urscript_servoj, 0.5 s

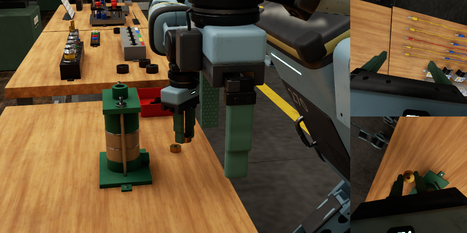R joints 134 23 -99 120 -80 80 -41, 381 -46 106, -1 1 -100, 69 72 0, 29. L joints 19 119 30 96 121 -102 20, 419 458 326, 0 0 -100, 0 100 0, 110. Torso joints 359. Base. Camera 520 867 516, -12 -92 -37, -99 13 -1
servoj([2.3347, 0.3948, -1.7240, 2.0925, -1.4047, 1.4046, -0.7131]) # right
rq_move(188) # right
servoj([0.3388, 2.0760, 0.5224, 1.6826, 2.1081, -1.7799, 0.3536]) # left
rq_move(0) # left
set_torso([0.359])
set_base([0.000, 0.000, 0.0000])

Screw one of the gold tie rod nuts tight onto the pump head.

servoj([2.4264, 0.3546, -1.5448, 1.7292, -1.2444, 1.6571, -1.8195]) # right
rq_move(209) # right
servoj([0.3434, 2.0787, 0.5256, 1.6776, 2.1111, -1.7856, 0.3520]) # left
set_torso([0.356])
set_base([0.000, 0.000, 0.0002])
